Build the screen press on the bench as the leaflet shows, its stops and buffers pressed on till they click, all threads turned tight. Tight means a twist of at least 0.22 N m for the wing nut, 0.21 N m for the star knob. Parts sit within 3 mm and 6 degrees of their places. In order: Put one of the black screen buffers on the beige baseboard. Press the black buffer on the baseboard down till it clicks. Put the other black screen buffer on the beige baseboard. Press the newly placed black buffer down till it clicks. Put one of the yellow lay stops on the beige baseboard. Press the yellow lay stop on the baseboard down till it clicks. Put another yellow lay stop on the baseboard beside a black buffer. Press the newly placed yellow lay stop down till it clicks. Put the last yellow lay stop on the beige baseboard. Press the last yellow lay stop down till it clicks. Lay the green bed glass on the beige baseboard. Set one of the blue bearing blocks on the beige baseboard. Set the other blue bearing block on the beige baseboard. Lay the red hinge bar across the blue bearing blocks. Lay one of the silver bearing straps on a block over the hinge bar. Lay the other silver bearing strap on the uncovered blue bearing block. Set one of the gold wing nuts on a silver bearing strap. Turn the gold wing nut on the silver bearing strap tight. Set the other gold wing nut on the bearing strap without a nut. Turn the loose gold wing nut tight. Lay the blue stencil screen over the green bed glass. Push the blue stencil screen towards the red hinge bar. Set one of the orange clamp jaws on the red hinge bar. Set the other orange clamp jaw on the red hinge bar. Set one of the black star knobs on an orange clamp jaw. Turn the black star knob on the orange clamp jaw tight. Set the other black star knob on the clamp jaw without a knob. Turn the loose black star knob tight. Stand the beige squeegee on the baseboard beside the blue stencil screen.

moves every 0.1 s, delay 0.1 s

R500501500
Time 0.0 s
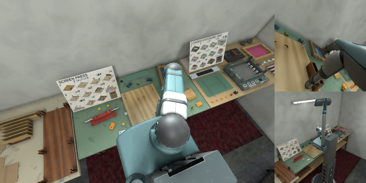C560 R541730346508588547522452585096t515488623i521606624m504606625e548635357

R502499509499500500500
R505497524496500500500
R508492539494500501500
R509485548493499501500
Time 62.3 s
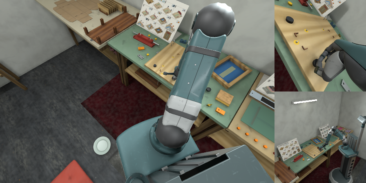C560 R567688388500600501535499594000t518538606i519550608m507544568e551553333

Rt500502499
Rm500500501
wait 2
R501505502
R501508503
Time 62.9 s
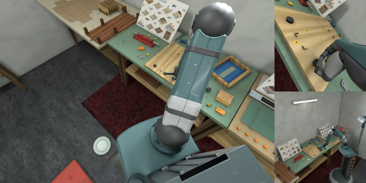C560 R567688388500600501535499594000t518538606i519550608m507544568e551553332

R501510502
R501510501
R501510500
R501512500t500503499i500498499m500500499
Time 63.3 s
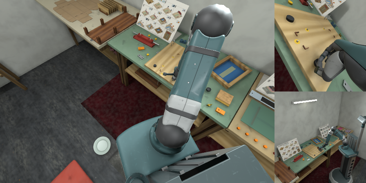C560 R567690389500600501535499594000t518538605i520550606m507544568e552555335

R501512501m500500498
R502512501m500500497
hold
hold
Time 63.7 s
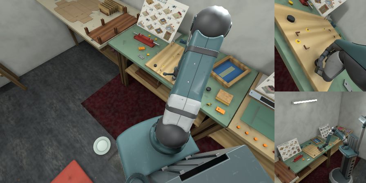C559 R569690392500600502535498593000t517539605i520550606m507544566e555556340

R505503501
R505495503t501498502i500503502m500500501
R502492511499498501500t500491502i498513502m500498504
R495492520500496500500t500487502i498518501m499500507
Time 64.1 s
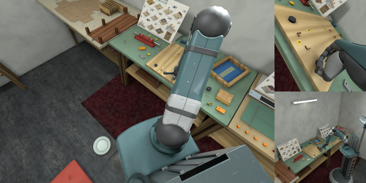C559 R570689394500600501535499594000t517539606i519551607m507544565e556556341

R485495530500493500500t499487500i498516500
R478496539500491500500m500501505
R474497543500491500500m500500503
R473497544501492500500t500498500
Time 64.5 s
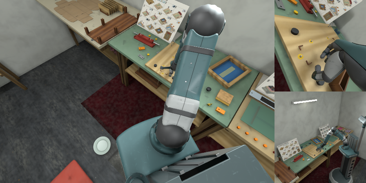C560 R562686403500600500527500596016t517525606i517569608m506544572e549556340

R472498544501492500500
R470498543500492500500
R469498543500493500500
R469499544501494500500
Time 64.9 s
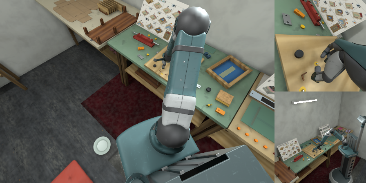C560 R548686419500600500516500599018t517523606i517570608m506543574e540561341

R470502546501494500500
R471503547500494500500
R472504547500495500500
R475505543500495500500
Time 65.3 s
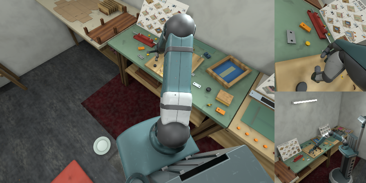C560 R536685438500600500506500600018t517523606i517570608m506543574e535570350

R480506534501496500500
R486506523
R492504512
R497502504501500500500
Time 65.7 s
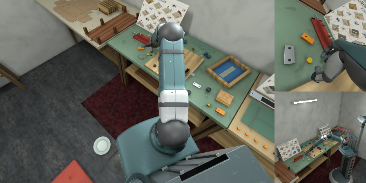C560 R527687451500600499501501600018t517523606i517570608m506543574e530580354

hold
R501502500500500500500
R500503501
R495509500500499500500
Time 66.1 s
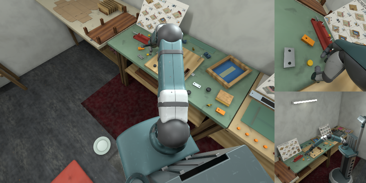C560 R526687452499600500501500600018t517523606i517570608m506543574e530581355

R491515499500498500500
R492519500
R495519500500499500500
R498517500
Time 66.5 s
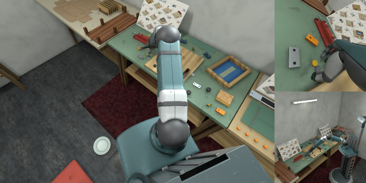C560 R524692452500600500499500600018t517523606i517570608m506543574e529584356

R500514500
R500510500
hold
hold
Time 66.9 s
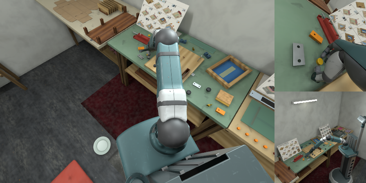C560 R523697452500600500499500600018t517523606i517570607m506543574e529587357

Rt500505500i500496501
hold
Ri501496501
Ri501495500
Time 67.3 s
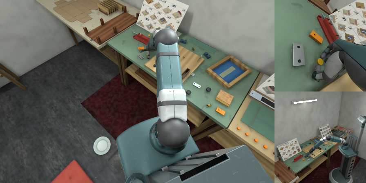C560 R523697452500600500499500600013t517527606i517567607m506543574e529587357

Rt501502500
Rt500497500i500495500
R501503500i500496501
Ri500496500
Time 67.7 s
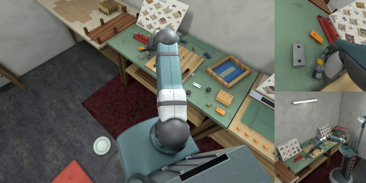C560 R523697452500600500499500600010t517528606i518562607m506543574e529587357

Ri500496500
Ri500495500
hold
Rt500501500i500501500
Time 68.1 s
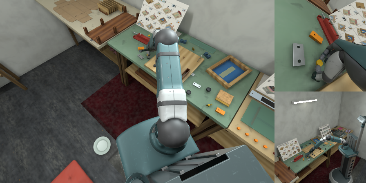C560 R523697453500600500499500600011t517525606i518558608m506543574e529587357

Rt500504499i500499499m500500498
Rm500500497
Rt501504499i501497499m500500497
Rm500500497
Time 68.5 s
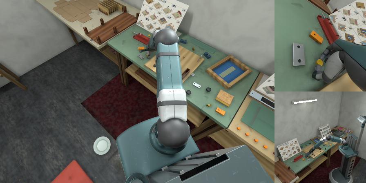C560 R523697452500600500499500600008t517528606i518558607m506543572e529587357

Rm500500497
Rt500502499i500496499m500500497
hold
R501498500m500500497
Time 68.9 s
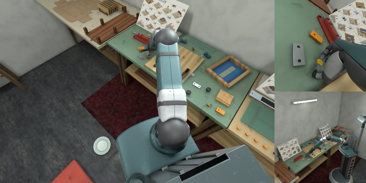C560 R523697452500600500499500600008t518528607i519559608m506543568e529587357

R501488500
R504480494
R509477482500501500500m500501498
R516481468500502500500
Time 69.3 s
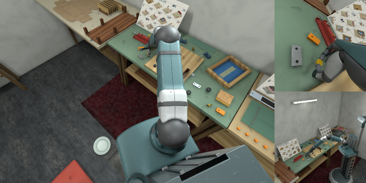C560 R524691450500600500499500600008t518529607i518559608m506544566e529583356

R521486458500503500500
R524491452499504500500
R525494450499505500500
R525496449499505500500
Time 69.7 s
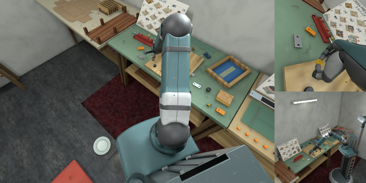C560 R532685433500600501504499600008t518529607i518559608m506544565e532568348

R526499449499506500500
R526502449499506500500
R526505451499506500500
R522508458499505500500
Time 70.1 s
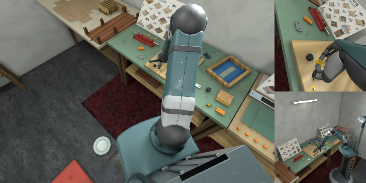C560 R542684411500600501512499599008t518529607i518559608m506544565e537557339

R517512470499504500500
R511512483
R507508494499501500500
hold
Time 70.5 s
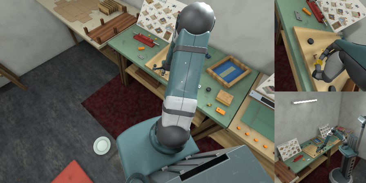C560 R548687401500600501517499599008t518529607i518559608m506544565e542555338

hold
R503503502
hold
hold
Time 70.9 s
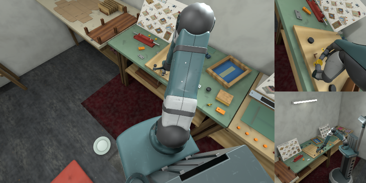C560 R549687402500600500517500599008t518529607i518559608m506544565e543555340

R505503503
R505503503500500500500
hold
R504502501
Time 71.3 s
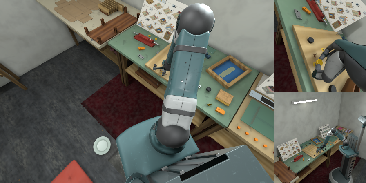C560 R550688402501600500517500598008t518529607i518559608m506544565e543556340

hold
hold
R503503501
R503507500501500500500
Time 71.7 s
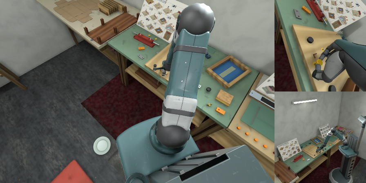C560 R549688402501600500517500598008t518529607i518559608m506544565e542556339

R502509500
R502509500
R501506501t499501499i501495497
R501504500
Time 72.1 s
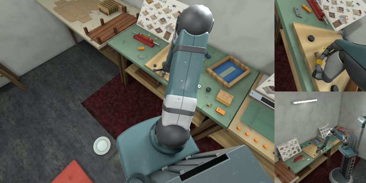C560 R549691401501600501517499598008t518529607i518559608m506544565e542558340

hold
hold
R501502500
R501498500
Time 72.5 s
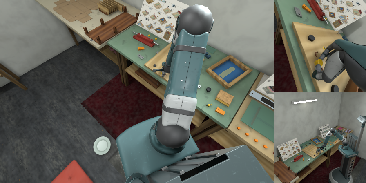C560 R549691400501600501517499598008t517528607i518559607m506544565e542558339

R500495500
R500496501
hold
hold
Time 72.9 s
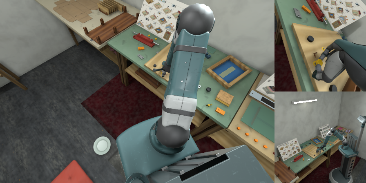C560 R549689400501600501517499598008t517528607i518559607m506544565e541556338

hold
hold
hold
R501502501
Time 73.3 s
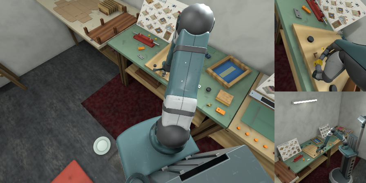C560 R549689401501600501517499598008t517528607i518559607m506544565e542556339

R500501501
hold
hold
hold
R502504502502499499500
